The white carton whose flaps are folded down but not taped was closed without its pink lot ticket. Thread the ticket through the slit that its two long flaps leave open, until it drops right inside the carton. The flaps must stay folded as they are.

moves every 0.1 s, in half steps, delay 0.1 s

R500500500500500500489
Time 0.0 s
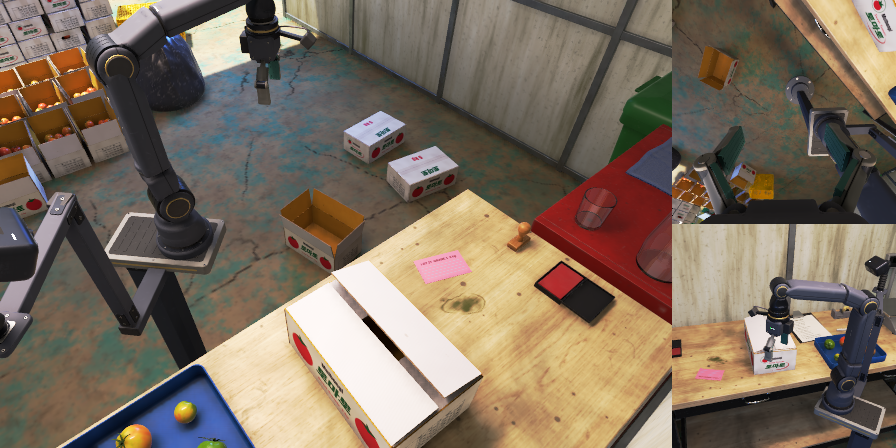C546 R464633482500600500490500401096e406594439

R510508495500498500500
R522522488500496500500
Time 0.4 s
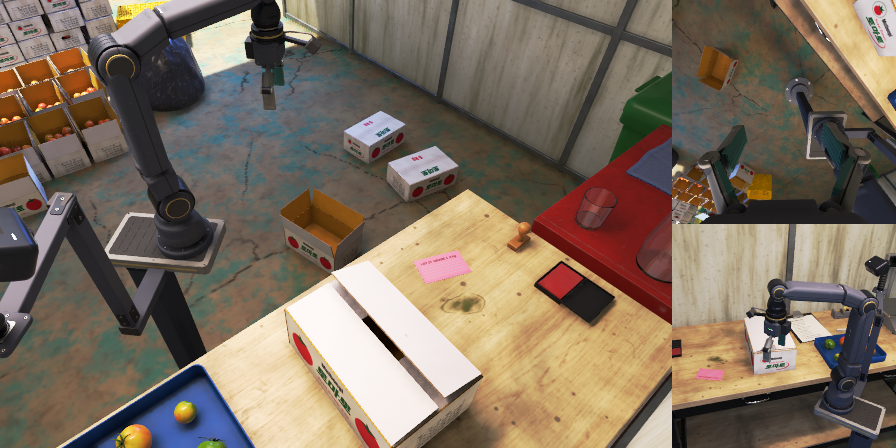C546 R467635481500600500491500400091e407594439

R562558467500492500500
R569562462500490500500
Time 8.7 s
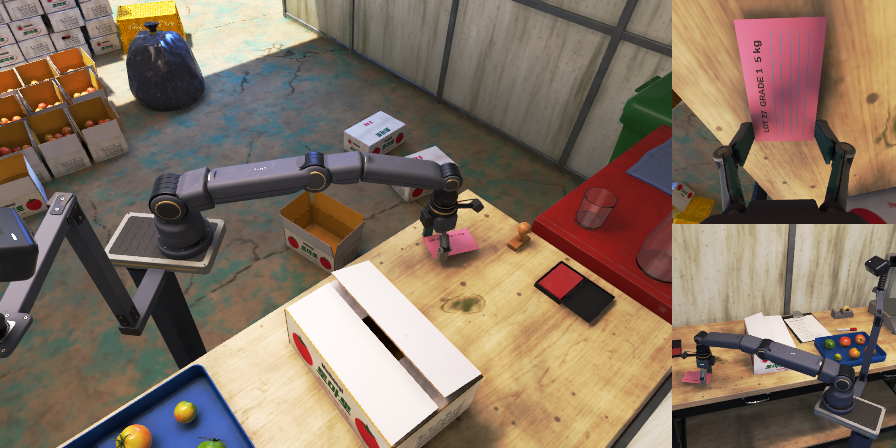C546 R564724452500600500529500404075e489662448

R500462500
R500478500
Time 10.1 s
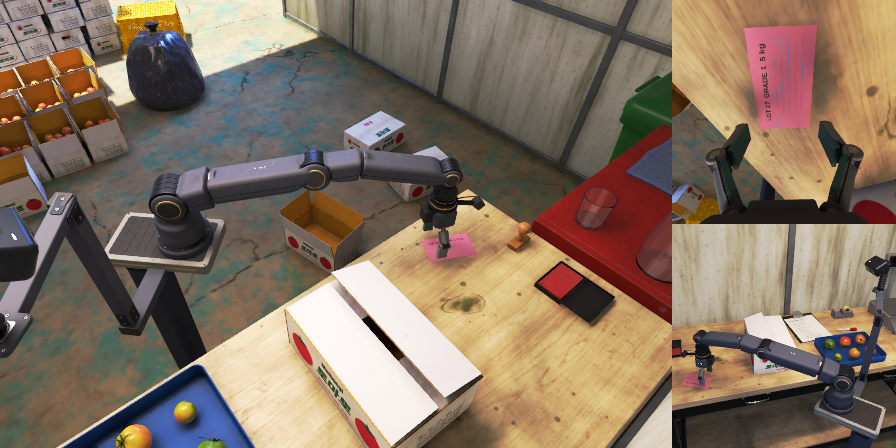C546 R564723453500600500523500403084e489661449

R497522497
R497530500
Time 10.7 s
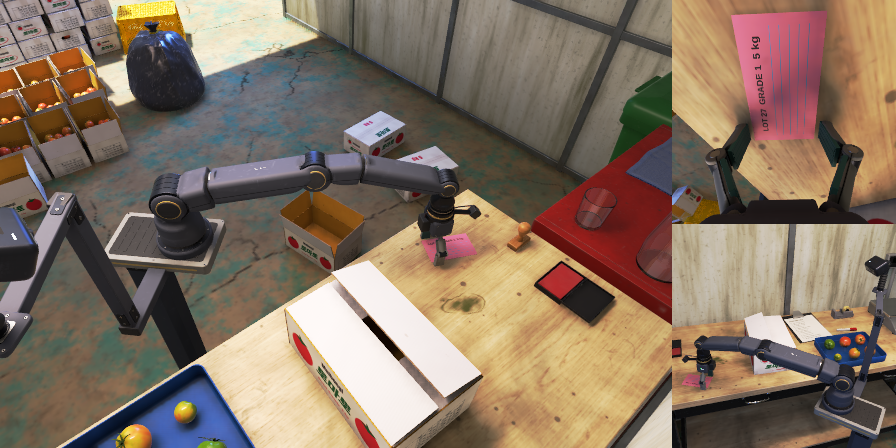C546 R563731453500600500523500403084e489662449

hold
hold
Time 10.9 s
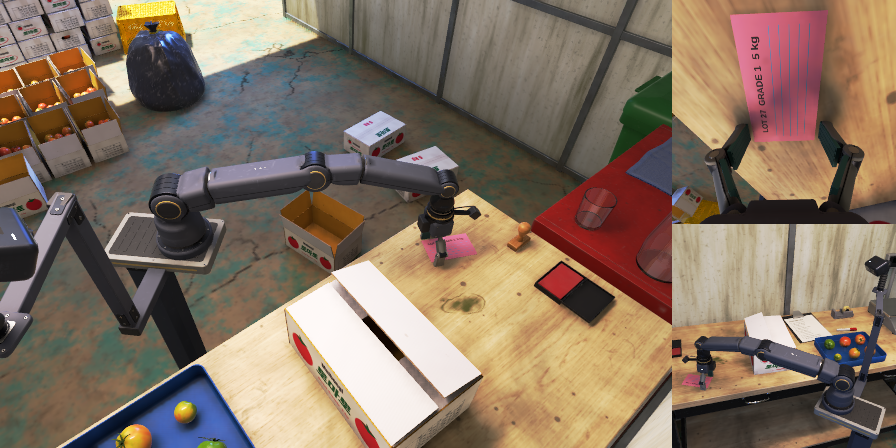C546 R563731453500600500523500403085e489662449

R500504500500500500490
R500504500500500500490
R500504500500500500490
hold
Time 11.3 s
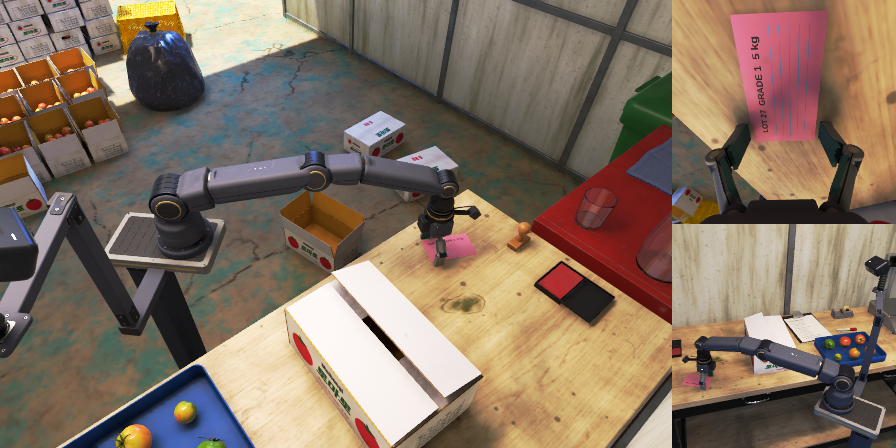C546 R563731453500600500523500403085e489662449

hold
R500506500500500500490
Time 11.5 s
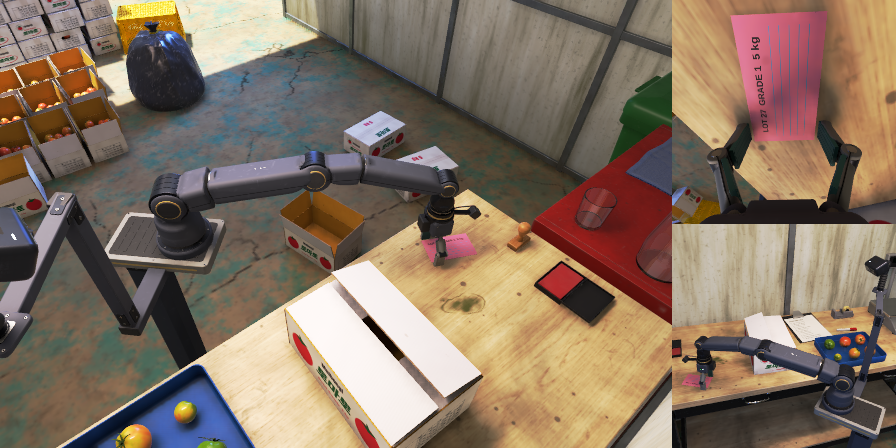C546 R563730453500600500523500403080e489662449

hold
hold
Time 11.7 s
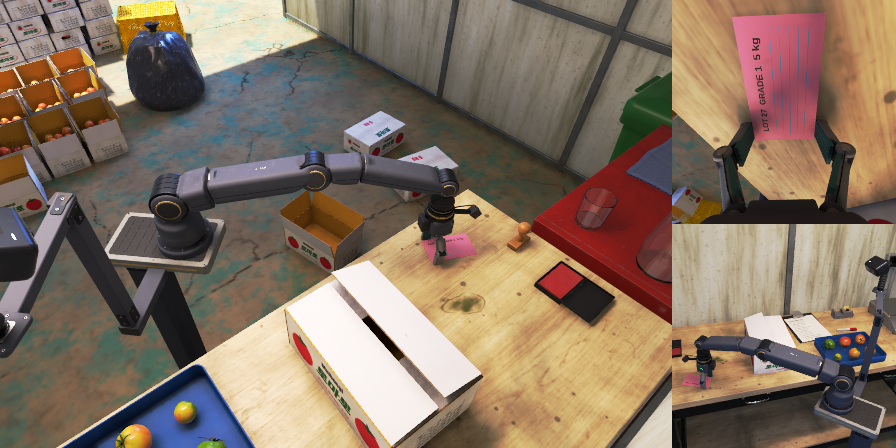C546 R563730453500600500523500403076e489662449

R499506499
R499498499
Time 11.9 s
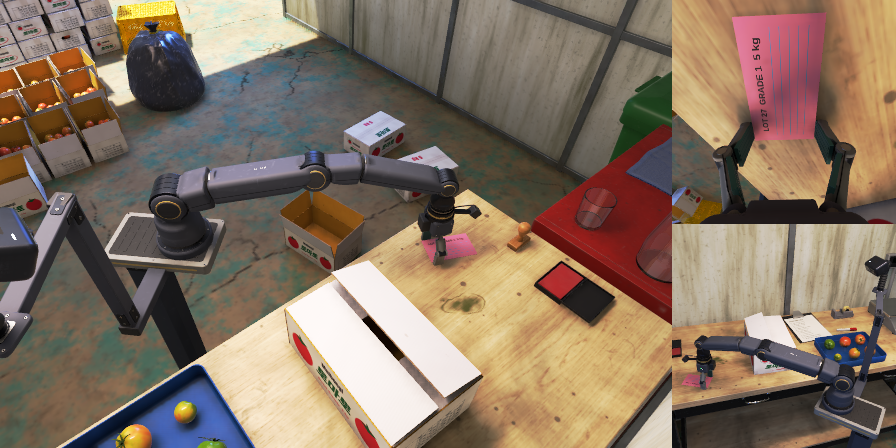C546 R563730453500600500523500403076e489662449

R499484499
R500464500
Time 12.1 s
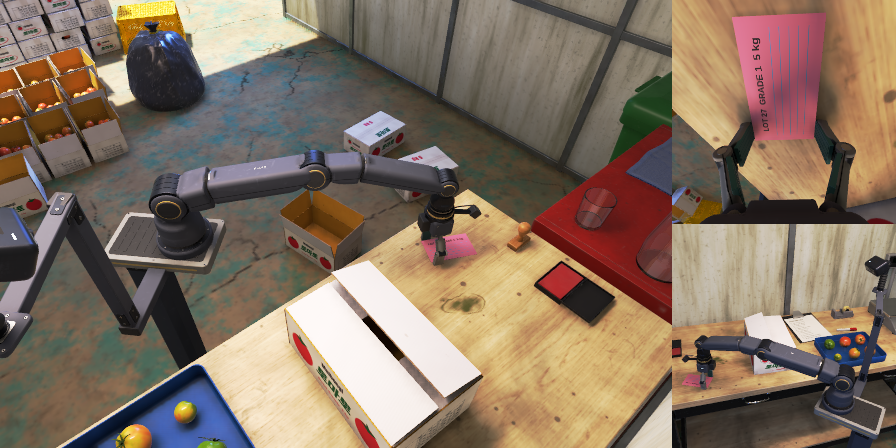C546 R563730453500600500523500403076e489661449

R500452500
R500450500
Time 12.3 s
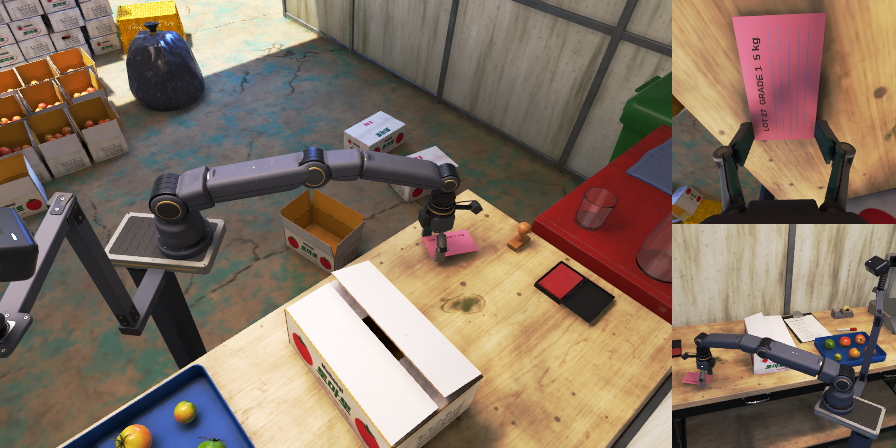C546 R563725453500600500523500403076e489659449

R500456500
R500470500
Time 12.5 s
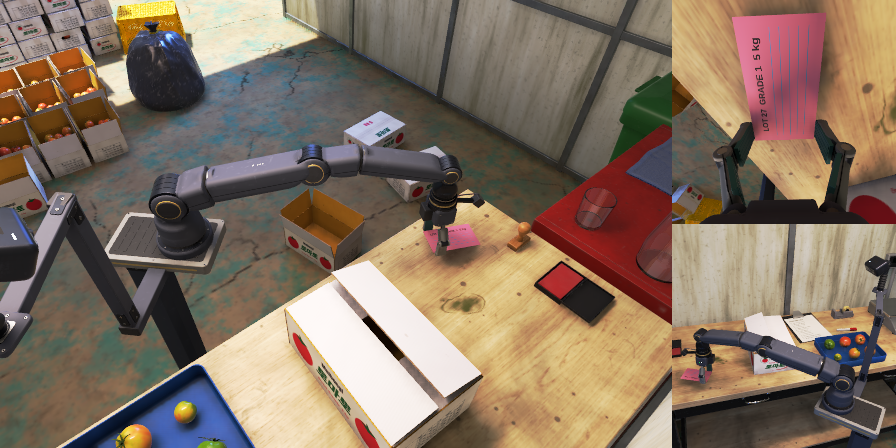C546 R563719453501600500523500403076e488658449

R500484500
hold
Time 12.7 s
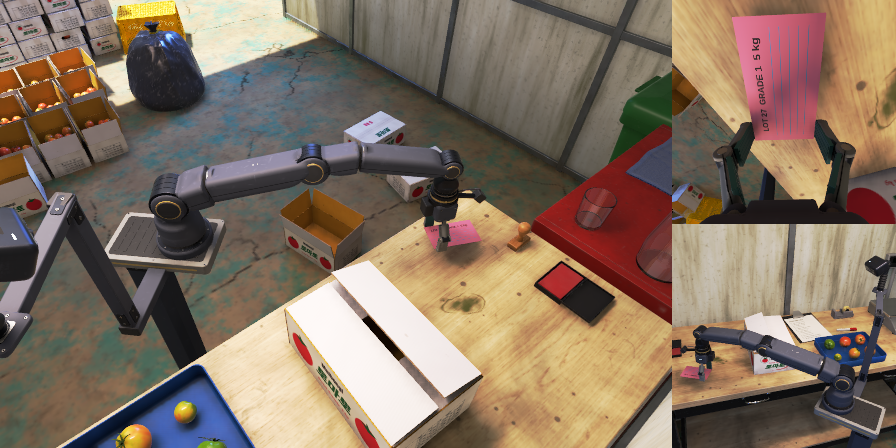C546 R563717453500600500523500403076e488657449

hold
hold
R497480494
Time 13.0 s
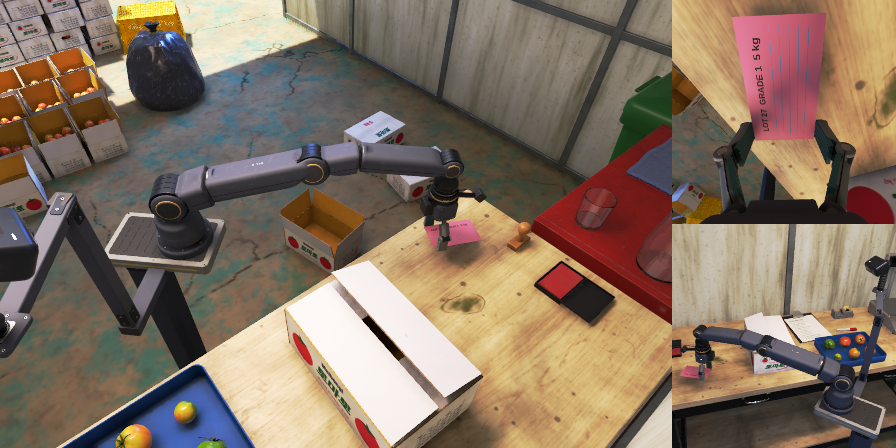C546 R563716453500600500523500403076e488657449

R491458486
R481442470500496500500
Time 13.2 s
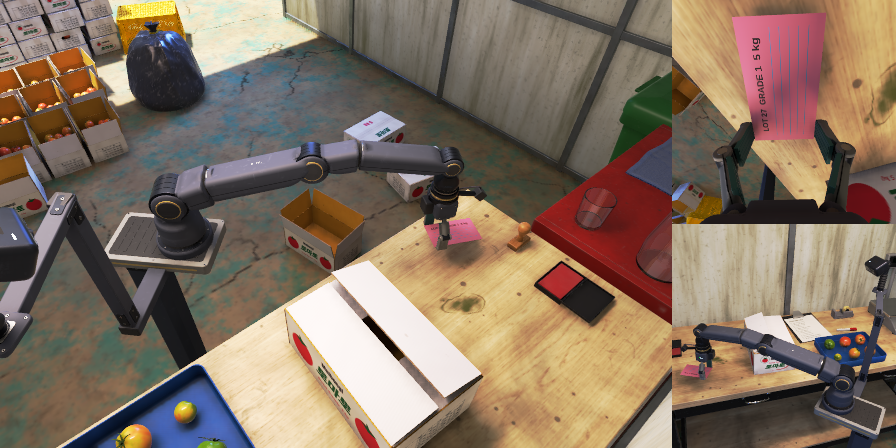C546 R563713452500600500523500403076e488656448

R471434455499494501500
R462430441499492501500
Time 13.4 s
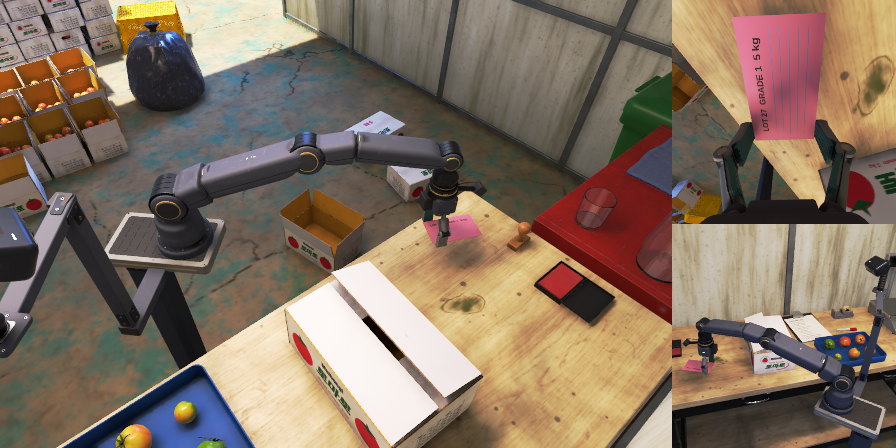C546 R561709450500600500525500403076e486648447

R457432434499490501500
R455434427499490504500
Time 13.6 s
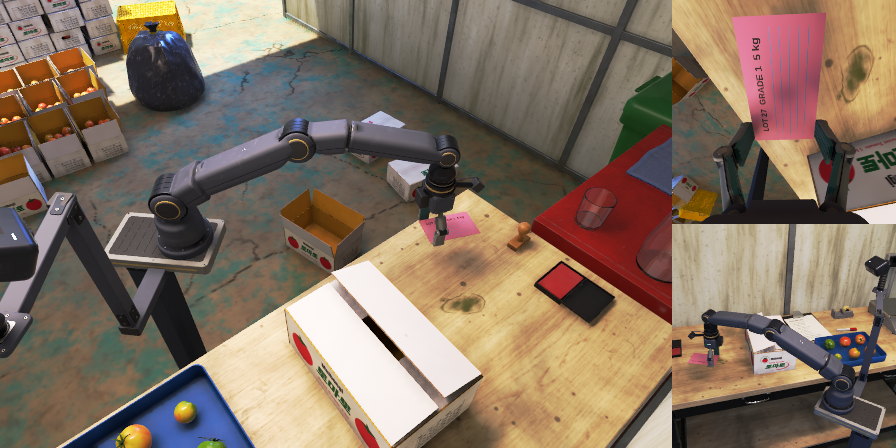C546 R556699441500600500528500404076e482639445

R452438425498490509500
R449442422495490514500
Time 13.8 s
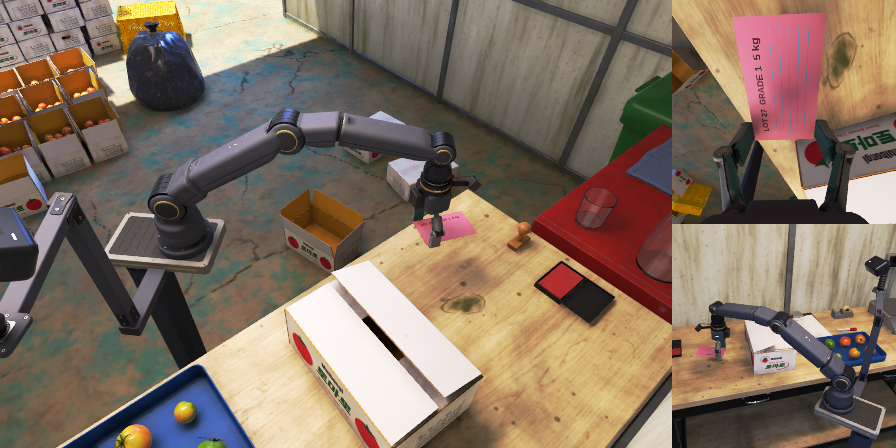C546 R551692433499600499532500405076e478631441

R449444422493488520500
R449446419490488523500
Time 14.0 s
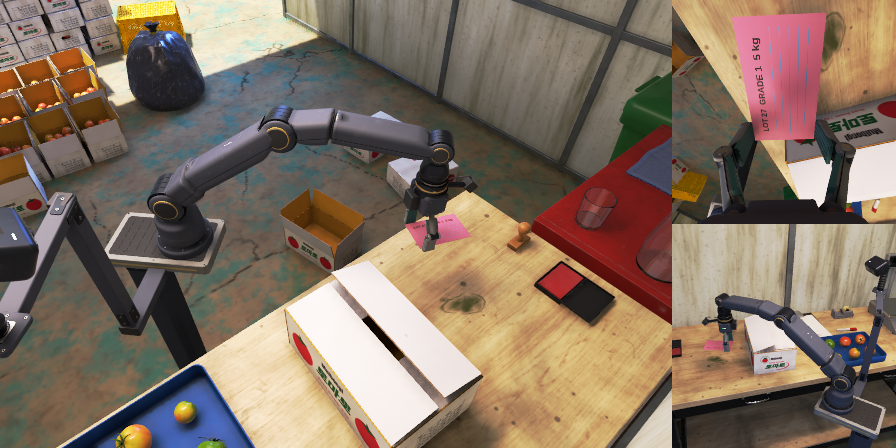C546 R545685425493600497536500407076e475627438

R449450419490490523500
R448452418490490523500
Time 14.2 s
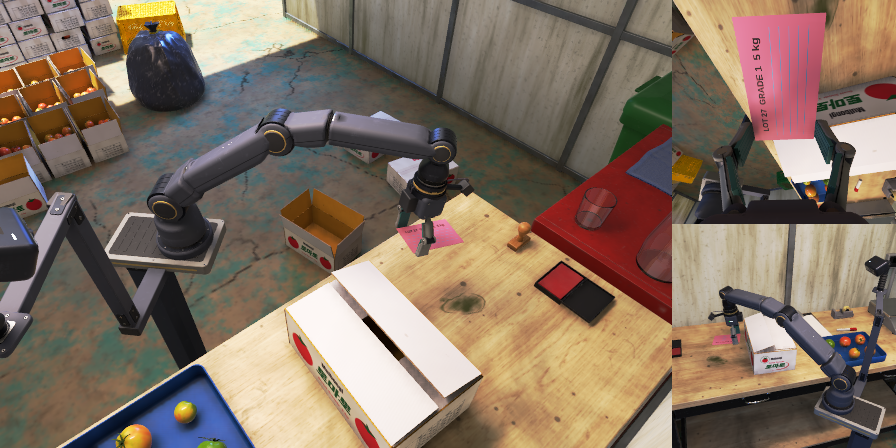C546 R539679416485599493540500408076e475627435

R446454416490490523500
R447458415488490522500
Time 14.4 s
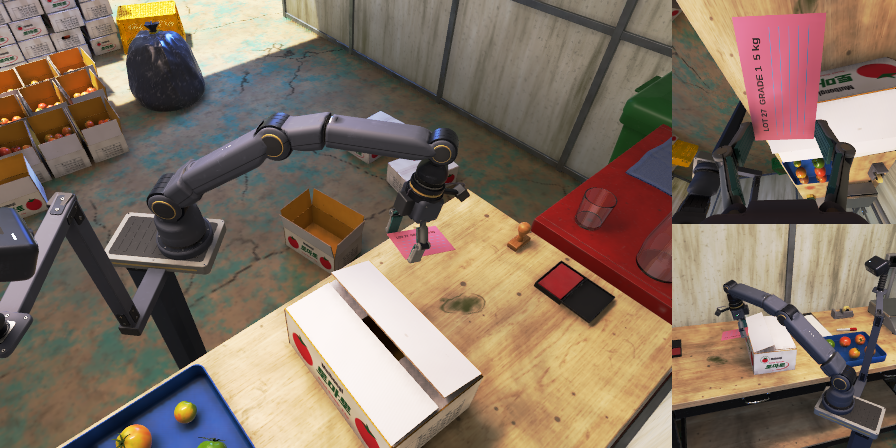C546 R533674407477597489544500410076e474627431

R447462415488490522500
R446464414487490521500
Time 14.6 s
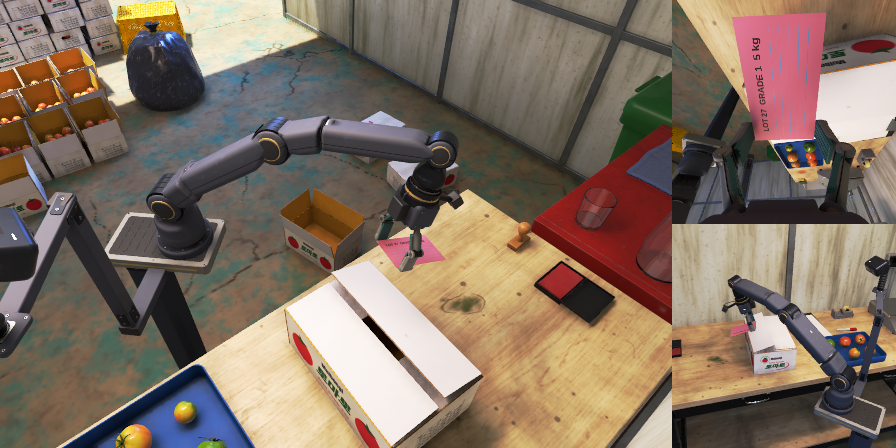C546 R528669397470594484547500412076e474627428

R446466411488490519500
R447470409488488519500
